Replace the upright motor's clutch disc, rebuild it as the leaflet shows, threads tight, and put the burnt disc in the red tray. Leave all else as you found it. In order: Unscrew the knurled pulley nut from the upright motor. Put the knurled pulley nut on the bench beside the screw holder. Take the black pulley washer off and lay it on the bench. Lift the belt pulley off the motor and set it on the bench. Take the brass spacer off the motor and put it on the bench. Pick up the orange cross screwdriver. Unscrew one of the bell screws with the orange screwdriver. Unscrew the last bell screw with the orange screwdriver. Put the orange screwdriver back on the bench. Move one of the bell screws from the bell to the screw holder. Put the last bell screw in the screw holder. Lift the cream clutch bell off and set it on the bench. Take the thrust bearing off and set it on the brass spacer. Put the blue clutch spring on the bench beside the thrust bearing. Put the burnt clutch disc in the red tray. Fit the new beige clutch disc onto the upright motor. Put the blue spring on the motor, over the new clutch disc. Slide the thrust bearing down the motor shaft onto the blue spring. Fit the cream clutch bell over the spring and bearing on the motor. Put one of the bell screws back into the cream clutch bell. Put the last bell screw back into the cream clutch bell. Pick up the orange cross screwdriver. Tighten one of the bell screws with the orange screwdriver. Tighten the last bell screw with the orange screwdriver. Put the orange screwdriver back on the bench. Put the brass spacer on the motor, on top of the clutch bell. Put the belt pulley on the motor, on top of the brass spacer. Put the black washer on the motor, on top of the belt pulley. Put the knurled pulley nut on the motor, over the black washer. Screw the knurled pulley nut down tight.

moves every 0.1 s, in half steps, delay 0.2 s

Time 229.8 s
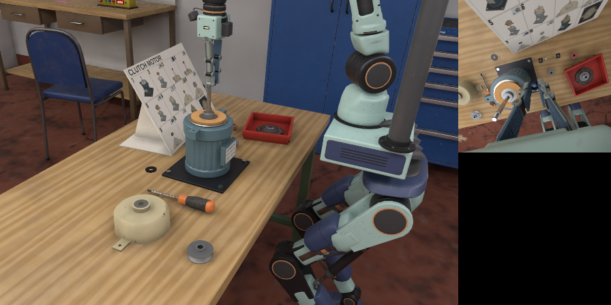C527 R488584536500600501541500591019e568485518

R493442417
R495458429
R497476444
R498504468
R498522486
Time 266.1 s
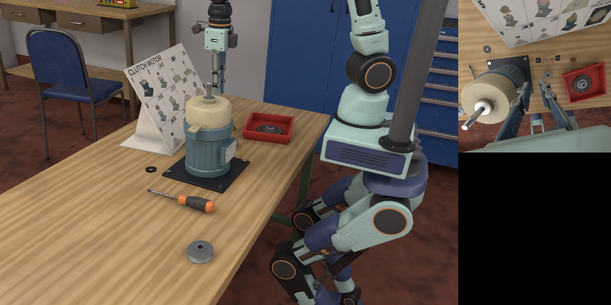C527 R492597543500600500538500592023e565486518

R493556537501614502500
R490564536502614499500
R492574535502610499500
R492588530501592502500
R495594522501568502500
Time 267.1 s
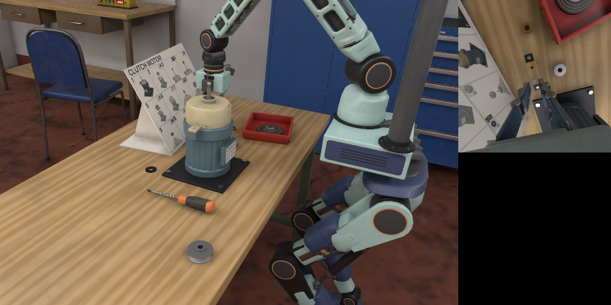C527 R488633558500600500590500457023e536504515

hold
R497510499
R497524499
R497536499
R497538499
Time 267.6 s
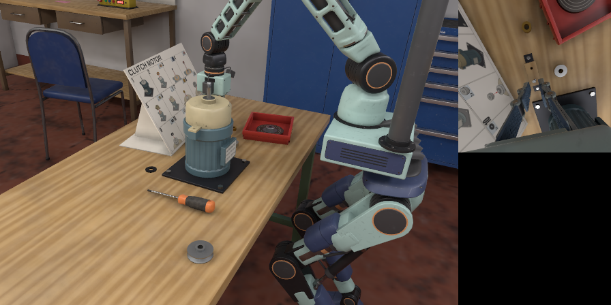C527 R488635558500600500591500458023e536505514

R497528499
R499516498
hold
hold
R500500500500500500477
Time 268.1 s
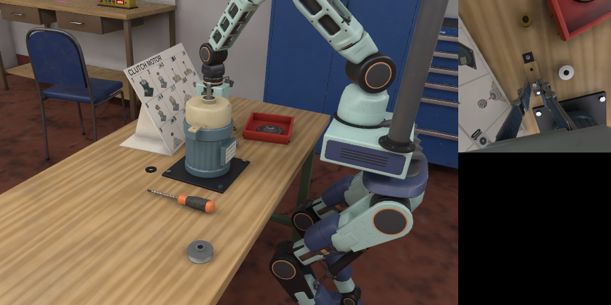C527 R488643557500600500591500458023e531509516

hold
hold
hold
hold
hold
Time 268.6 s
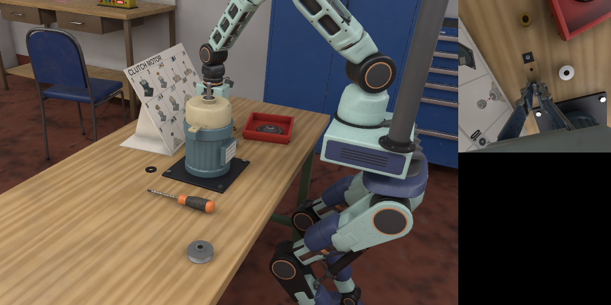C527 R488643557500600500591500458010e531509516

hold
hold
R500484500
R500464500
R500434500
R500412500
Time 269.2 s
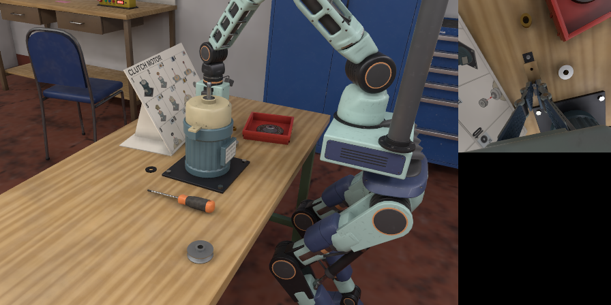C527 R487640557500600500591500458009e532508516

R500398500
R500394500
R498392496
R497392490
R496394478499498498500
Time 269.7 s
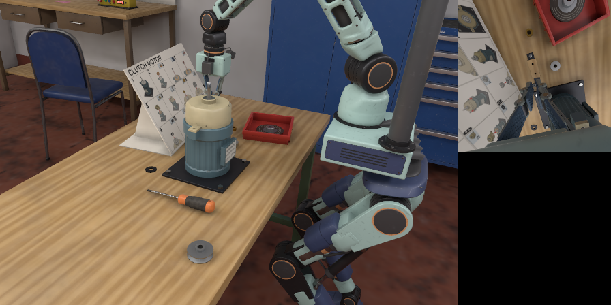C527 R488615557499600500591501458009e544498513

R493398468
R491404453502496499500
R488414439500494500500
R488424424499494498500
R486436416499494498500
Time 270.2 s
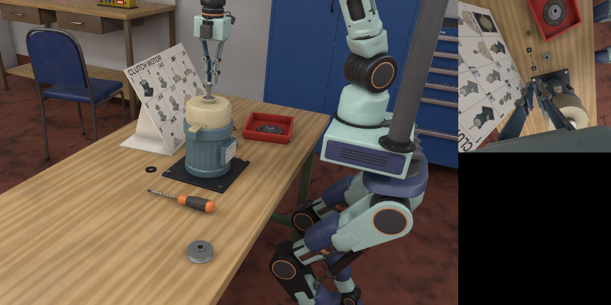C527 R486587548499600501592501460009e559489511

R484448406499492498500
R484458401500492500500e513500476
R482466398500492500500
R483474395500490500500
R482486398497490499500
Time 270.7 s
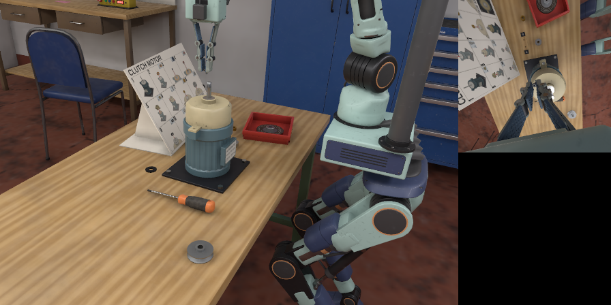C527 R483572524500600501594501466009e567486507

R485502399497492499500
R484532408498492501500
R487560422500494500500
R491582449498496501500
R495590471
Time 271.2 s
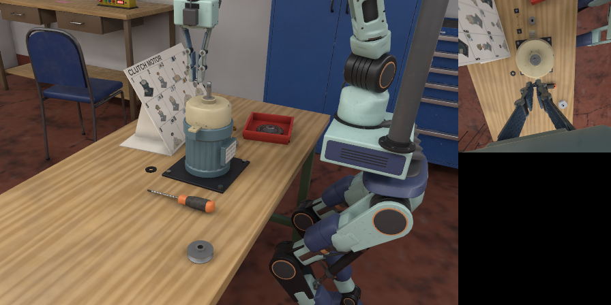C527 R479574497500600501597500474009e566489499

R498572492
R500544500
R503522501
R500506500
hold
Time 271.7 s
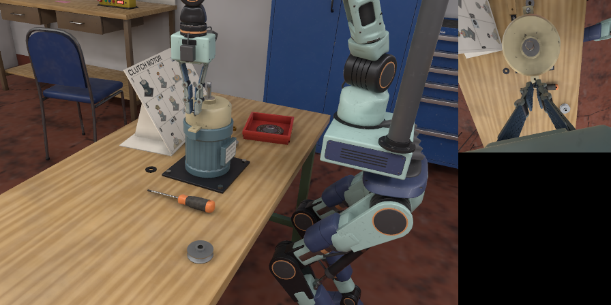C527 R478592492500600500597500475009e561492494

hold
R500512500
R502526499
R499536498
R499534498
R500528500
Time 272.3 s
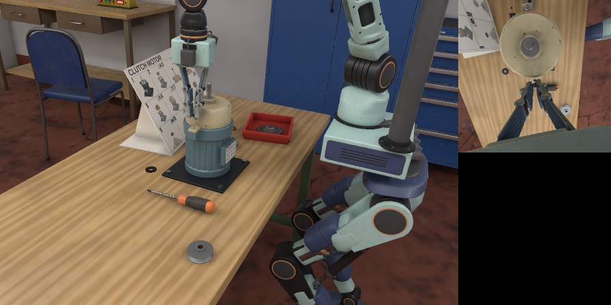C527 R478595492500600500597500475009e560493493

R501518502500504500500e494506487
R500510500500520500500
R500512500502538499500
R500512500502546499500
R500514500500542500500
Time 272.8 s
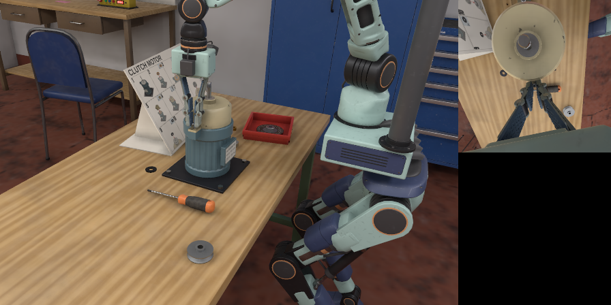C527 R478600492500600499595500469009e558494491

R504510498500524500500
hold
R503508496501502497500
hold
hold
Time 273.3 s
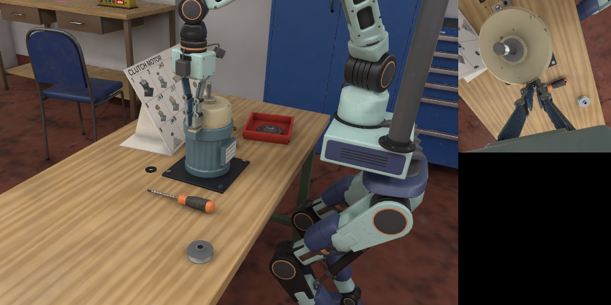C527 R477601492499600500583501444009e558495489

R505504496497480499500
R505498497499462498500
R504494498500454500500
R504492498500456500500
R500496500500472500500
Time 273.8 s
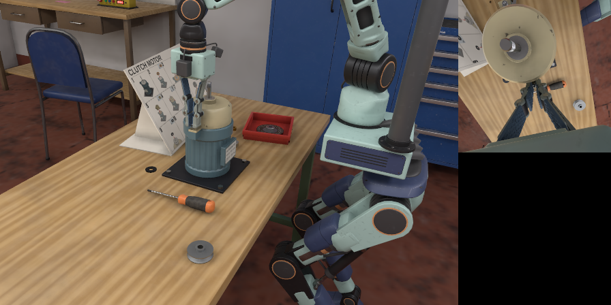C527 R478601492500600500590500456009e558495490

R498506501
R498508501500504500500
R501506502500514500500
R501506502500528500500
R500508500500540500500
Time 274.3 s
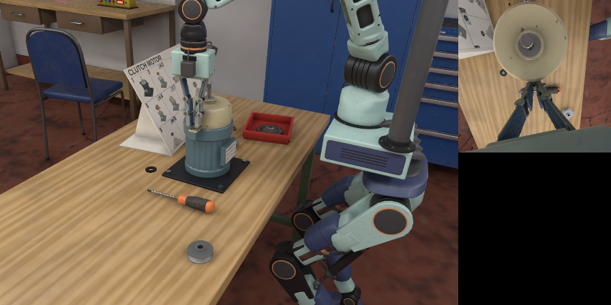C527 R478601492500600500597500474009e558494491

R500510500500540500500
R500510500500534500500
R499510498500520500500
hold
hold
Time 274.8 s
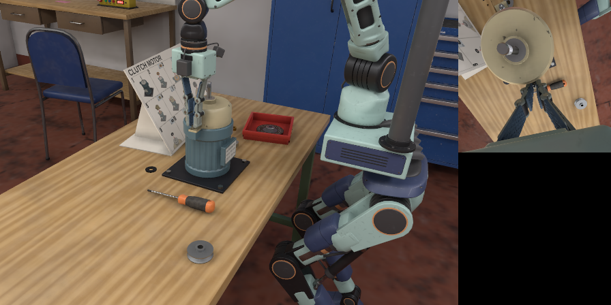C527 R478601492500600500584500446009e558495489

R500506496500482500500
R499500494500462500500
R499496494500454500500
R500492496500456500500
R500496500500472500500
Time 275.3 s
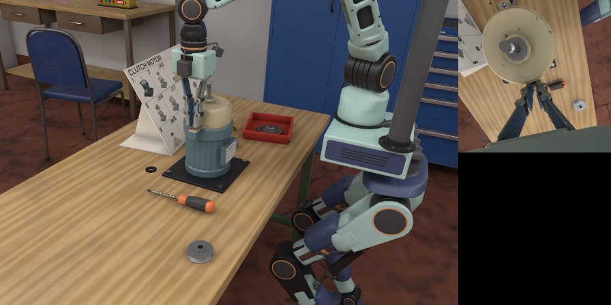C527 R478601492500600500590500456009e558495490

R500506500
R500510500500504500500
R498506501500514500500
R498506501500528500500
R498508501500540500500
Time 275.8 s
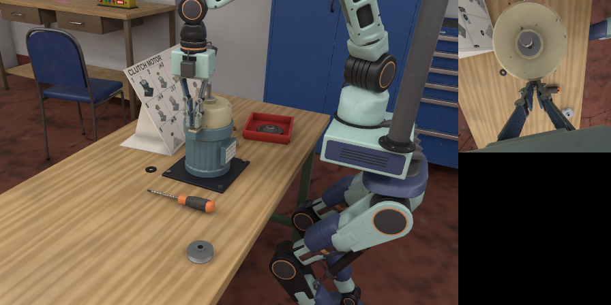C527 R478601491500600500597500474009e558494491

R498510501500540500500
R499510498500534500500
R499510498501520502500
R498510496501508502500
hold
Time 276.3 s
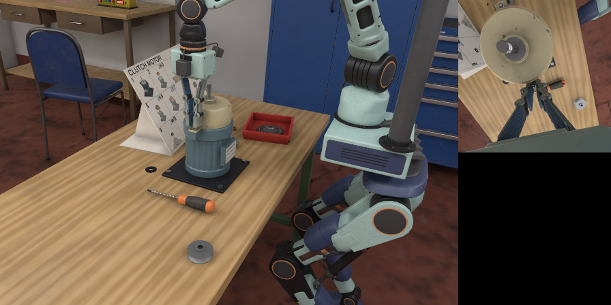C527 R478601492500600500585499447009e557495490

hold
R499506498500482500500
R499500498500462500500
R499496498500454500500e501498506
R498492501500458500500
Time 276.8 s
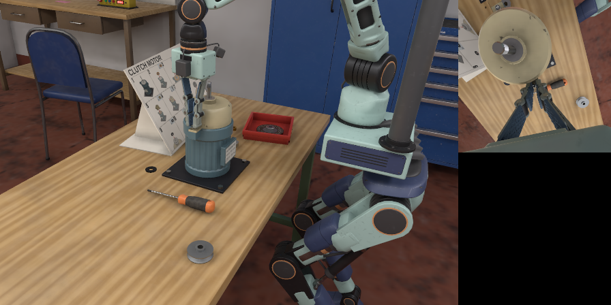C527 R478601492500600501586500448009e558495489

R500496500500472500500
R501506502
R500510500500504500500
R498508501500514500500
R500506500500528500500
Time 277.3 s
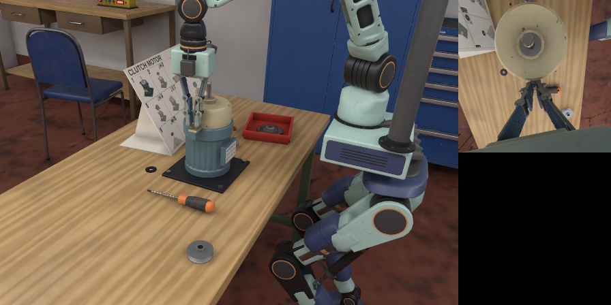C527 R478600492500600501597500476009e558494491

R500506500500540500500
R500508500500542500500
R502508499500534500500
R502508499500520500500
hold
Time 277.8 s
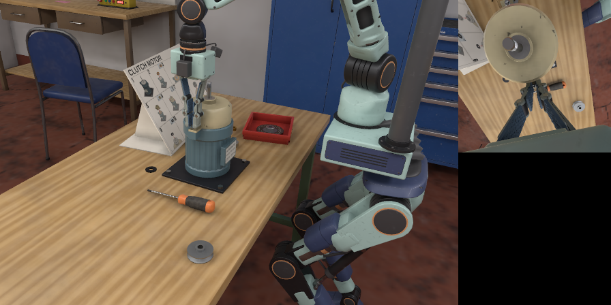C527 R477601492500600500587500451009e557495489

hold
R503502496499482498500
R505498496499462498500
R506492495499454498500
R505490496500456500500
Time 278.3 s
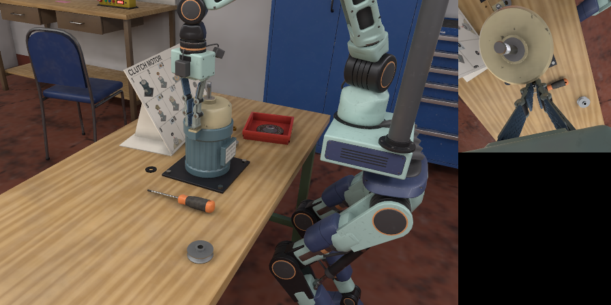C527 R477601492500600500585501448009e558495489

R502498499500474500500
R500506500
R500508500500504500500
R500506500500512500500
R500506500500528500500
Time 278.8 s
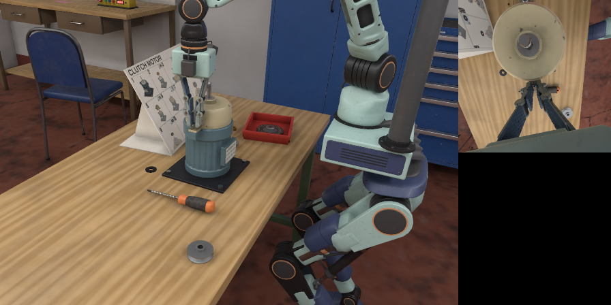C527 R478600491500600500597500475009e558494492

R500508500500540500500
R500508500500540500500
R499510498500534500500
R499510498500520500500
hold
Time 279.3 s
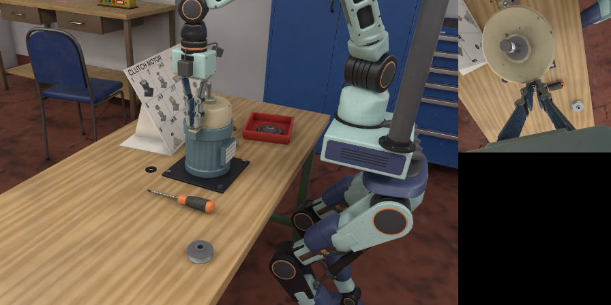C527 R478601492500600500587500451009e558495490

hold
R499504498
R499500498501500502500
R499494498505500506500
R501492497511502513500
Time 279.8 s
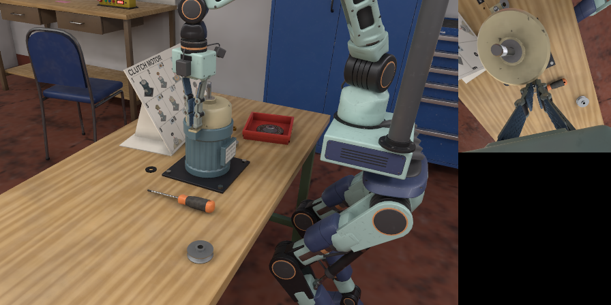C527 R478601492500600500583500444009e558495489

R503494496513500518500
R503496496515500522500
R504498498515500522500e543488484
R503498496513500518500
R503500496507500510500
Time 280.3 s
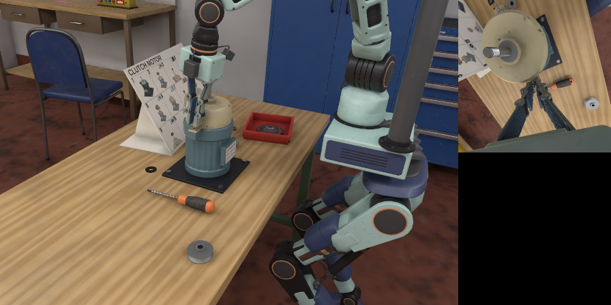C527 R478599491485598510581518444009e566492488

hold
hold
R498500501500500500500
hold
R497502504
R494502505
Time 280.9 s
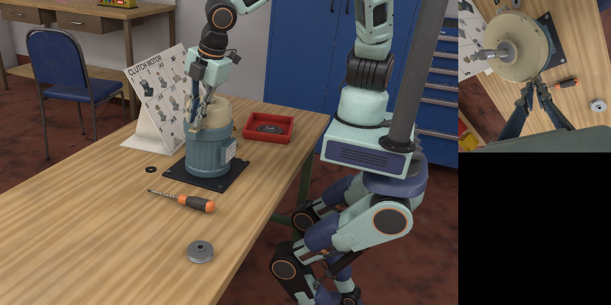C527 R479599491479597514580526446009e571491486

R494504505
R496506502
R500506500
R502506499
R502506499
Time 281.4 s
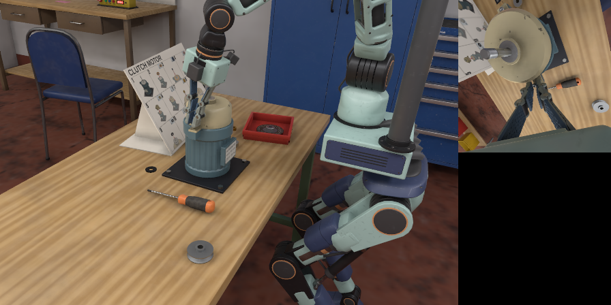C527 R478600492479597514580526445009e570491486

R502504499
R500504500
R500502500
R500502500
hold
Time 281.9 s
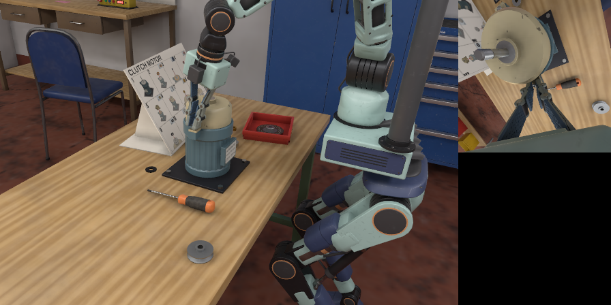C527 R478602491479597514580526446009e570491485

hold
R500500500500500500510
R500500500500500500507
hold
hold
R500500500499496498500
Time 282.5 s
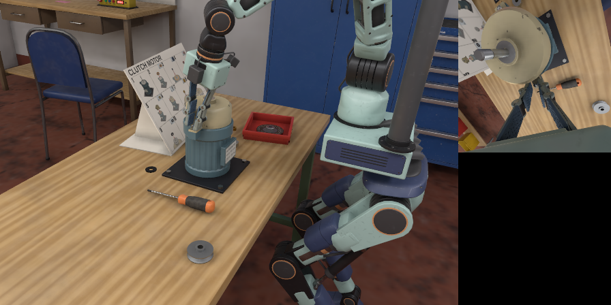C527 R478602491479597514580526445016e570491485

R500500500496486491500
R500500500491480486500
R501500502490478485500
R503500501492476484500
R500500500492474484500
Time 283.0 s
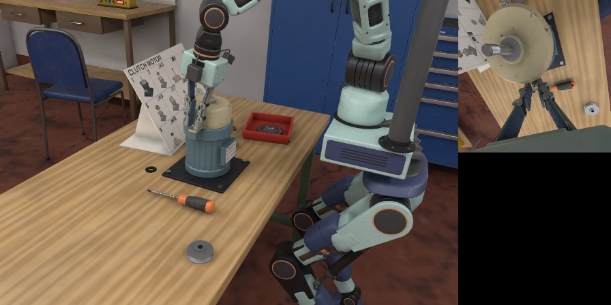C527 R478602492484598509587518454016e567491488

R500500500492476484500
R501500502494478483500
R500500500496484487500
R500502500497492495500
hold
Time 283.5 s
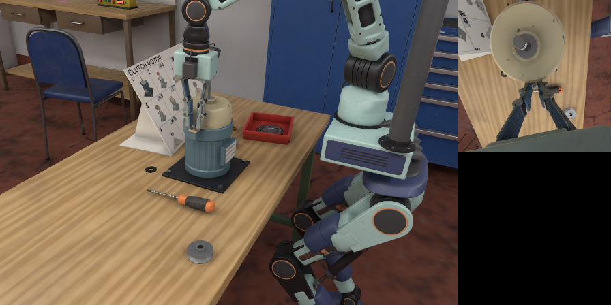C527 R478601492499600501596501474016e559493491

hold
hold
R497500499
R497500499500502500484
hold
hold
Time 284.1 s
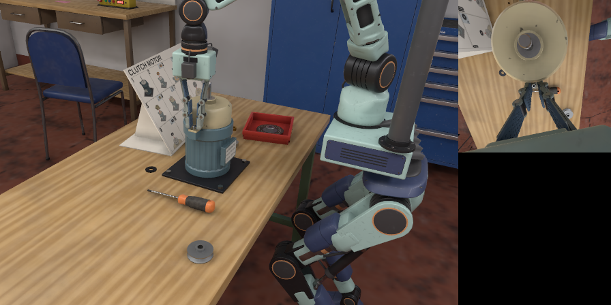C527 R478602492500600500597500476016e558494492

hold
hold
R501498502
R501498502502504499500
R501500502502522499500
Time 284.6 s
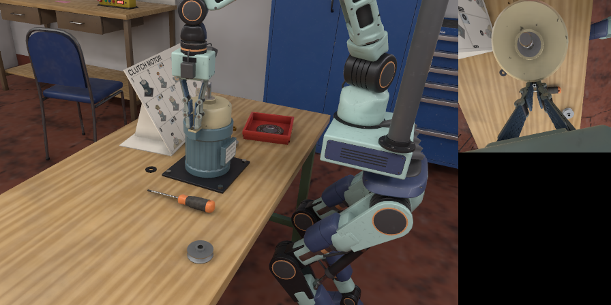C527 R478602492500600500597500475010e557494492

R501500502500540500500
R501502502500546500500
R501502502500540500500
R501502502500524500500
hold
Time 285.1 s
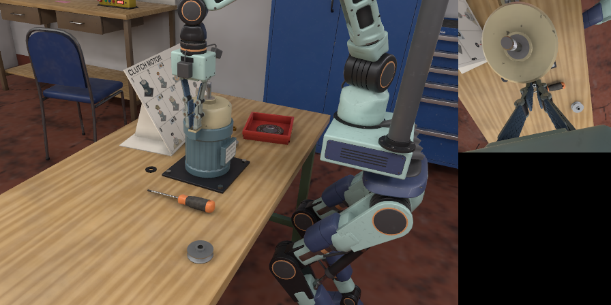C527 R478602492500600500588500452010e557495490

hold
R499502503
hold
R501502502
hold
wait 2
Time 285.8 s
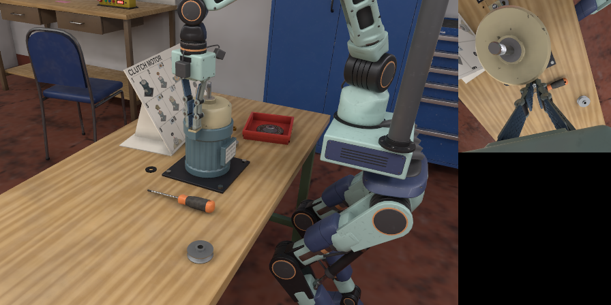C527 R478602492500600500583500444010e558495489

hold
R501500502
R501498502
R501496502
hold
R501494502
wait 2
R501494502502500499513
hold
R501494502500500500500
hold
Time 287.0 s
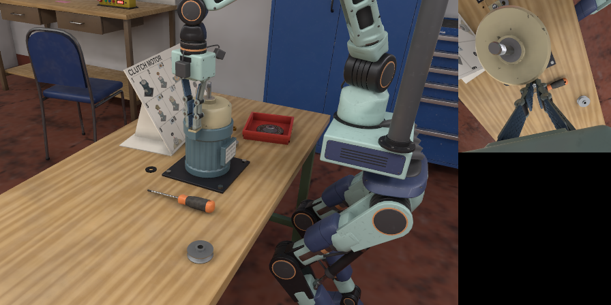C527 R478602492500600500582500443010e558495489

hold
hold
hold
hold
R497492499
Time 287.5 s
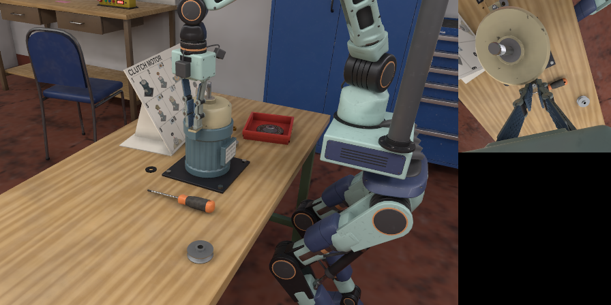C527 R478601492500600500582500443020e558495489

R500476500500498500500
R502470490500484500500
R503480474500460500500
R503506456500432500529
R505536440500406500500
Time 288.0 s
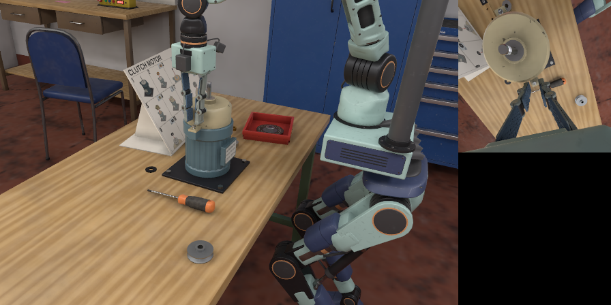C527 R478597491500600500585500448023e559494490

R506556430500390500500
R507562428500386500500e480518481
R508566429500386500500
R508574429499388498500
R506582439499404498500
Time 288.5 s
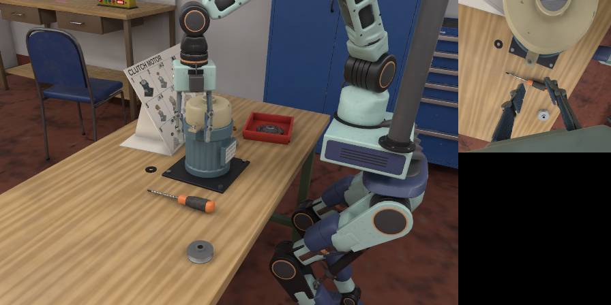C527 R479606475500600501595500531052e556496488

R505594455498428501500
R505584473498456501500
R502562490498480501500
R499536498
hold
